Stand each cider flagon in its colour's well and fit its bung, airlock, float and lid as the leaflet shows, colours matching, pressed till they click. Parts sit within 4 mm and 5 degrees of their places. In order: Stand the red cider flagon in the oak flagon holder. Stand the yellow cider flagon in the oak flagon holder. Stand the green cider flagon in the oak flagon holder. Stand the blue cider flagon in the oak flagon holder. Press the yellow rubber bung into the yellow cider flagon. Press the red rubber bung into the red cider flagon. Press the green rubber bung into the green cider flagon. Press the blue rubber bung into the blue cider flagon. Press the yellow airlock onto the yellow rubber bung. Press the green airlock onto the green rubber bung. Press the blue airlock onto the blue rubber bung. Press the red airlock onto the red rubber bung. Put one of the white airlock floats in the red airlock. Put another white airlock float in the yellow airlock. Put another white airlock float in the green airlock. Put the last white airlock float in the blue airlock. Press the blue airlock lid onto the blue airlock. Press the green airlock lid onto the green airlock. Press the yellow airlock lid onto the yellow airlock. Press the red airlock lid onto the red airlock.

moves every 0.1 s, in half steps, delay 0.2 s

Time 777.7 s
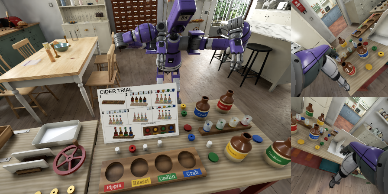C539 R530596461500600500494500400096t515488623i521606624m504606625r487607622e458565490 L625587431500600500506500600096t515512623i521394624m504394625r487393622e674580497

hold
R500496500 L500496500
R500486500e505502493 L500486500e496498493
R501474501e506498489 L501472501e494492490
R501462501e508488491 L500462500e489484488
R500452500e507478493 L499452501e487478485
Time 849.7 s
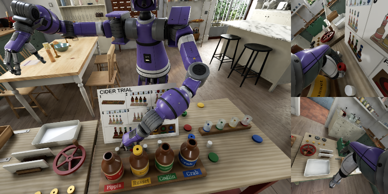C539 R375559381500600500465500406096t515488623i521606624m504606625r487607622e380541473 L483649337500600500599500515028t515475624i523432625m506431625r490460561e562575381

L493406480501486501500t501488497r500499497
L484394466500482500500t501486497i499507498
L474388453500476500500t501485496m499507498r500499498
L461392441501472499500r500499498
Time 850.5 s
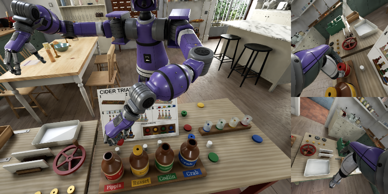C539 R375559381500600500465500406096t515488623i521606624m504606625r487607622e380540473 L472609319500600501590500544027t515474624i523433625m506432625r490458556e552554373

L471498456499480499500
L483508475497488500500
L495516491
L500514497
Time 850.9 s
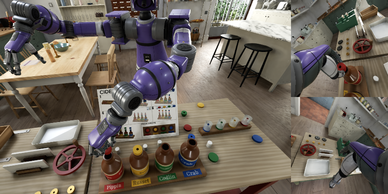C539 R375559381500600500465500406096t515488623i521606624m504606625r487607622e380540473 L465607310500600501582500557027t515474624i523433625m506432625r490457556e538552374

hold
hold
hold
L501506501
L501512501501500501500
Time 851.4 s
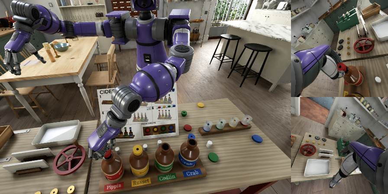C539 R375559381500600500465500406096t515488623i521606624m504606625r487607622e380540473 L465609309500600500582500557028t515475624i523432625m506431625r490457556e537553374

L501518501
L500520500
L500518500
L500514500499500499500t500489498i500506499m500506498
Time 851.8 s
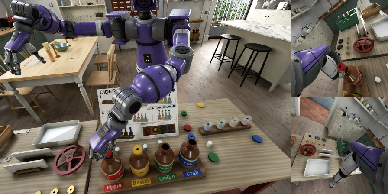C539 R375559381500600500465500406096t515488623i521606624m504606625r487607622e380540473 L465612310499600500582500557028t515475624i523432625m506431625r490457556e537555375

L500510500t500496499i500502499m500502499
L500508500t500501500i500499500m500499500
Li499498500m500499500
Lt500501500i499498500m500498500
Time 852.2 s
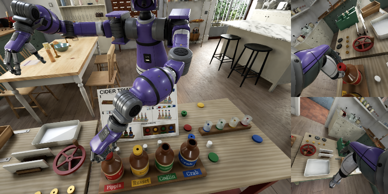C539 R375559381500600500465500406096t515488623i521606624m504606625r487607622e380540473 L465614309500600500582500557030t515476624i524432625m506431625r490457556e537556375

Lt500502500i500498500m500498500
L500498500t500504500i500495500m500496500r500501502
L500488500r500501505
L501476499t500496500i500504500m501504500r500502510
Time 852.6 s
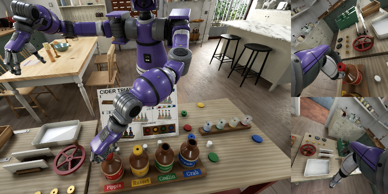C539 R375559381500600500465500406096t515488623i521606624m504606625r487607622e380540473 L465615310500600500582500557036t515479624i523428626m506427626r490458556e537556375

L501476499t500489500i501512500m501511500
L500484500t500493500i501507500m500506500
Lt500494499i500502499m500503499r500500501
Lt500499500i500503500m500503500
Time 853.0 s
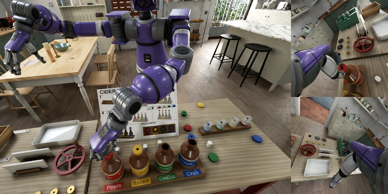C539 R375559381500600500465500406096t515488623i521606624m504606625r487607622e380540473 L466611309500600500582500557022t515472624i524435626m506434626r490460566e538554375

L500500500t500497500i500504500m500505500
Lt500497500
Lt500494499i499502499m500503499
L500502500t500499500i500501500m500501500
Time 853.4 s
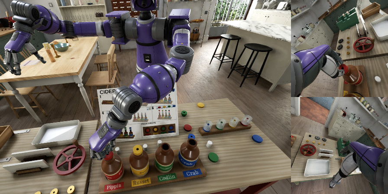C539 R375559381500600500465500406096t515488623i521606624m504606625r487607622e380540473 L466610309500600500582500557016t515469624i524438625m506438625r490460566e538554375

L500510500t500498499i500502499m500502499
L500516500t501493498i499505499m500504498r500500497
L500518500t500501500i500499500m500499500r500501500
L500518500m500498501r500500501
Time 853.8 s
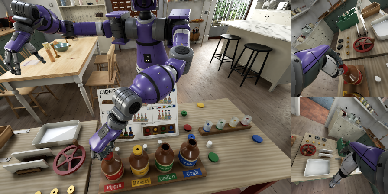C539 R375559381500600500465500406096t515488623i521606624m504606625r487607622e380540473 L466612309500600500582500557009t515465623i524441624m506441624r490460565e537555375

L501522501t500500501i500499500m500500501r500500501
L501528501t500496499i500501500m500502499r500500497
Lt501493498i500502500m500503499r500500497
Lt500495498i500501500r500500497
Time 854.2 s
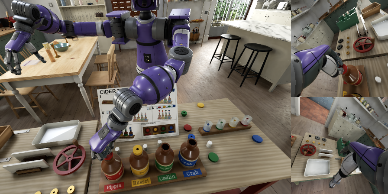C539 R375559382500600500465500406096t515488623i521606624m504606625r487607622e380540473 L465612309499600499582501557007t515464623i523442624m506442624r490460565e537556375

Lt500497499m500500501r500500497
Lt500501501i500499501m500498501
L506522500t500503502i500497502r500500497
L506512500r500499498
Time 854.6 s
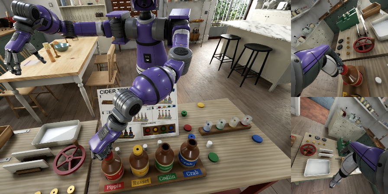C539 R375559382500600500465500406096t515488623i521606624m504606625r487607622e380540473 L465613309499600499582501557001t516460621i523444623m506444623r490460561e537556375

L504502502t500504502i501497501m500498501
L504494502t500505502i501497501m500498501r500499501
L503486500i501497501r500500502
L501480501r500500503
